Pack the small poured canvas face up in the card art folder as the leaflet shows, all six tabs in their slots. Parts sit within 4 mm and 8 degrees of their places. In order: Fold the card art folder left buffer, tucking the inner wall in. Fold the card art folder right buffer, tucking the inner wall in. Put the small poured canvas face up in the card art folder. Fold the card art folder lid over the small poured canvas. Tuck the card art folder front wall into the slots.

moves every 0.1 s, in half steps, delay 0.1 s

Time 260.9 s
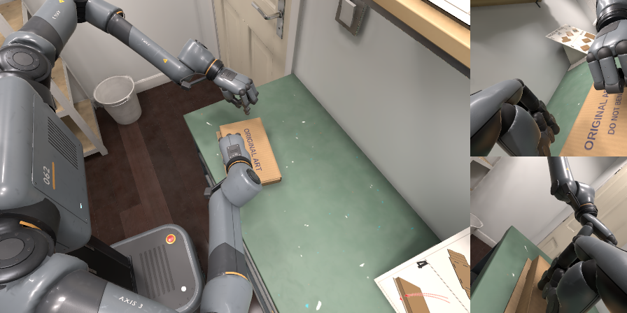C557 R488679373503589546476455586000t524544580i523547624m506544575r487540567e486613249 L498666403539590480422544545000t523456581i523454623m506456575r487460567e384600449

R498510502498500502500 L467486534497480494500i500501500
R500510500 L467486532497480492500i500501500
R500516498498500502500 L465486534495478493500
R500520500498500502500 L460484539494476491500
R500522500 L462484539494476491500
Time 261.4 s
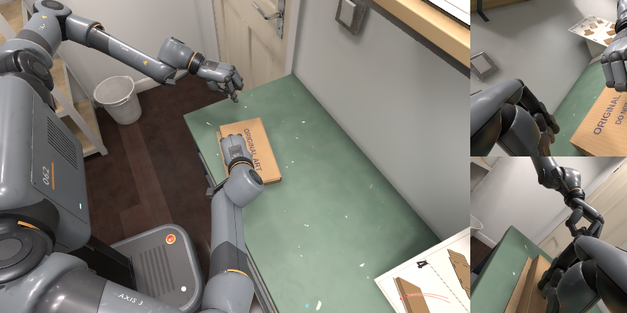C557 R488680373500589546477455586000t524544580i524547624m506544575r487540567e486613250 L489661412548587486418550527000t523456581i523453624m506456575r487460567e364612447

L480492526
Ri500499500 L498500511
L507502503500498500500
Ri500498499
R498522502i500499499
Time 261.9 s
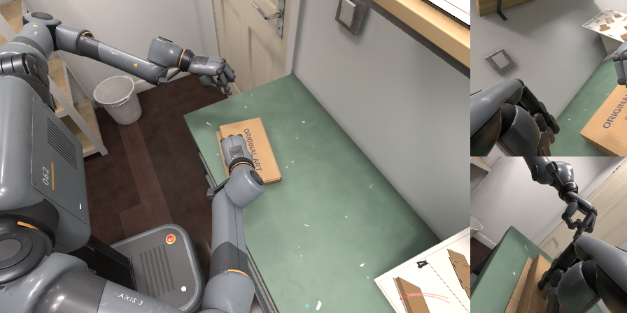C557 R488680373500588547477455586000t524544580i524548624m506544575r487540567e487612250 L485659416552585489417553519000t523456581i523453624m506456575r487460567e354618444

L500502502
R498516500
R498504500i500499500
R500486498498502500500i500499500
R500466488500508502500i500501500
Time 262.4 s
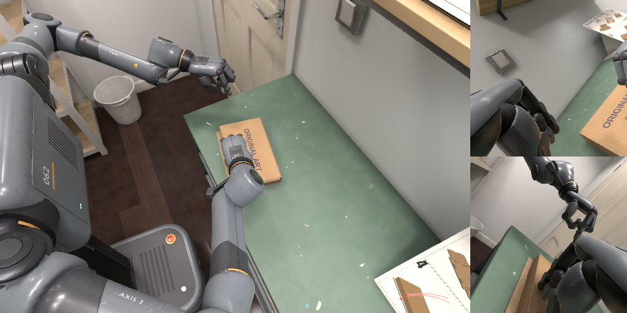C557 R488680373500589546478455587000t524543581i523547624m506544575r487540567e487612250 L485659417552585489417553519000t523456581i523453624m506456575r487460567e354619443

R505452471503516504500i500501500
R515454447505522505500
R527460431507528505500i500499500
R536466423507532505500i500498499
R539470420505532505500i500499500
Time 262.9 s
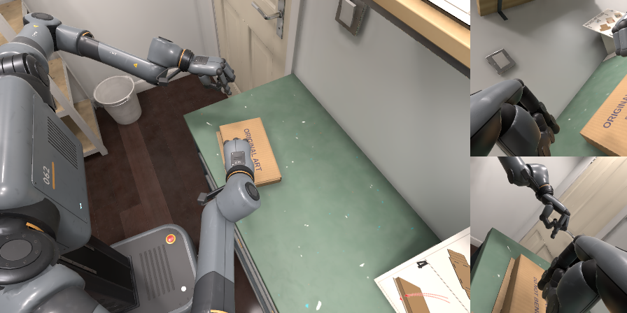C557 R493668360505587549497452587000t524544580i523547624m506544575r487540567e479613235 L485659417552585489417553519000t523456581i523453624m506456575r487460567e354619443

R539470420505532505500
R537472421507534505500
R537472419507534505500
R533476430505528503500
R518486462502516502500i500499500
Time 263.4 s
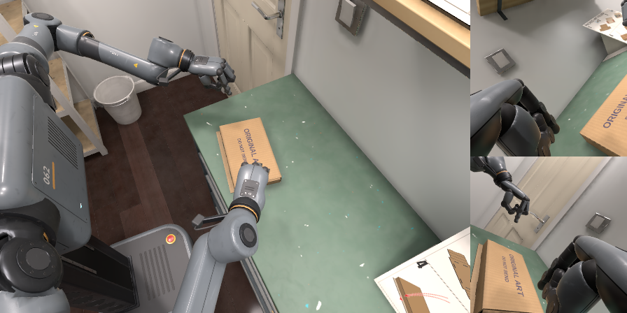C557 R503660338516585550526448581000t524544580i524548624m506544575r487540567e459616215 L485659416552585489417553519000t523456581i523453624m506456575r487460567e354619443

hold
R502500502
hold
hold
R500500498
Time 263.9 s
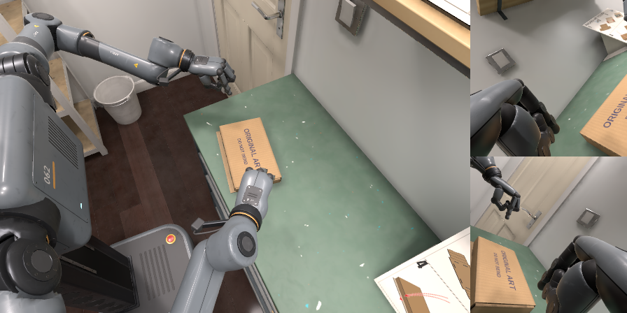C557 R505659336518585549530447580000t524544580i524547624m506544575r487540567e455616212 L485659417552585489417553519000t523456581i523453624m506456575r487460567e354619443

R500500498
R500498498
R498498498
hold
hold
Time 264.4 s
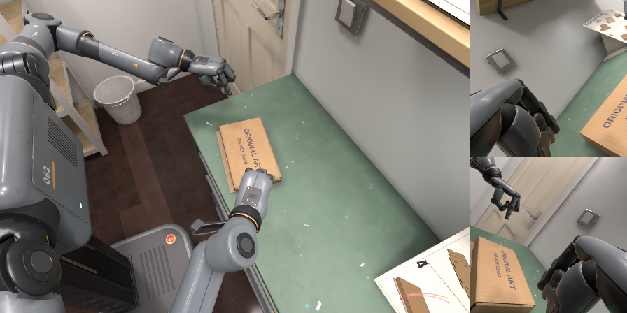C557 R505659335518585549530447580000t524544581i524547624m506544575r487540567e454616212 L485659417552585489417553519000t523456581i523453624m506456575r487460567e354619443

hold
Lt500499503i500496501m500500501
Lt499502518i501486504m500498513r500501505
R500500500 Lt496520538i503465505m500485535r500497528
Lt493548539i505448499m500455546r498468551
Lt495553524i504458497m500446535r496441547
Lm500456515r495442526
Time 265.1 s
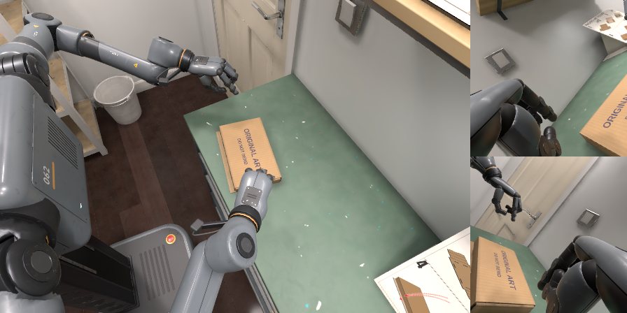C557 R505659335518585549530447580000t524544581i524547624m506544575r487540567e454616212 L485659417552585489417553519024t520473616i526421629m506443609r487457596e354619443

Li501489497m500475502
Lt500506499m500487500r498483498
Lt500503499r499491499
hold
hold
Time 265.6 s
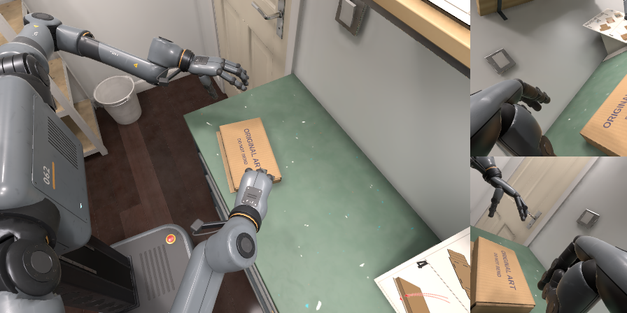C557 R505659335518585549530447580000t524544581i524547624m506544575r487540567e454616212 L485659417552585489417553519096t517512622i529394624m506394625r482395621e354619443

hold
Ri500501500
Rt499501507i501508502m500500504r500500501
Rt497490531i503528505m500505522r500499516
Rt494465543i505548502m500528543r500514541
Rt494446533i505549498m500551544r497543553
Rt496455514i503532496m500557526r495567537
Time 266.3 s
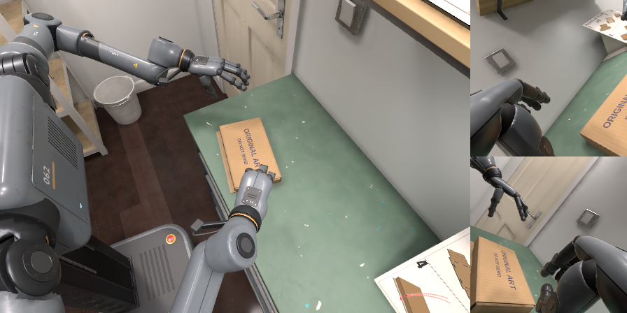C557 R505659335518585549530447580025t520527618i526580629m506556609r487543595e454616212 L485659417552585489417553519096t517513622i529394624m506393625r482393621e354619443

R500500500t499473500m500539507r496549515
Rt500489498i501509497m500518499
Rm500506499r499510498
hold
Rm500501500
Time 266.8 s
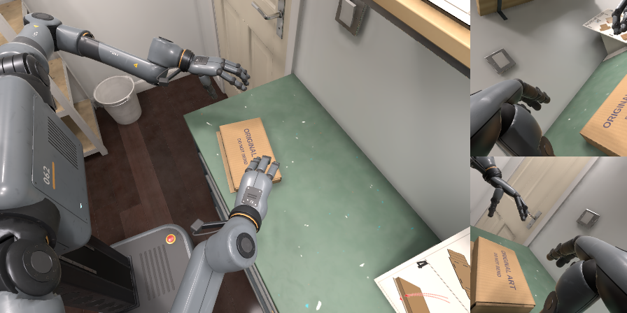C557 R505659335518585549530447580096t517488622i529605624m506606624r482603622e454616212 L485659417552585489417553519096t517513622i529394624m506393625r482393621e354619443

hold
hold
hold
hold
hold
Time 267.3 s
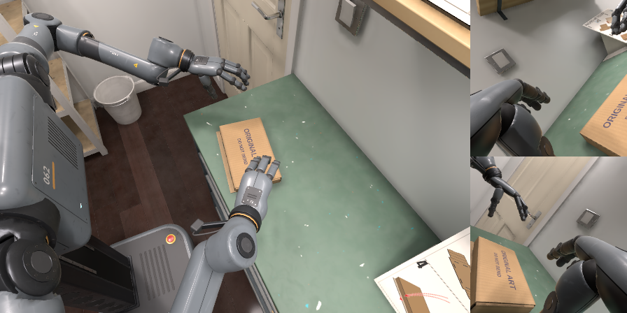C557 R505659335518585549530447580096t517487622i529606623m506607624r482607621e454616212 L485659417552585489417553519096t517513622i529394624m506393625r482393621e354619443

hold
hold
hold
hold
hold
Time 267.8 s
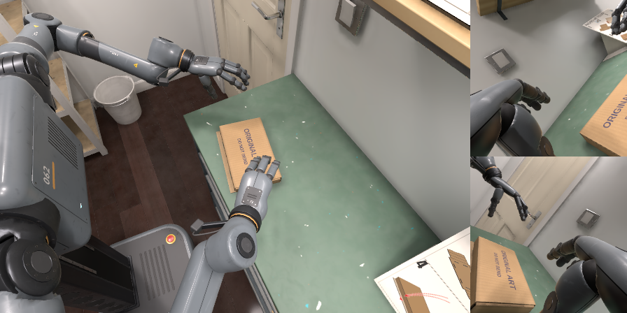C557 R505659335518585549530447580096t517487622i529606623m506607624r482607621e454616212 L485659417552585489417553519096t517513622i529394624m506393625r482393621e354619443

done
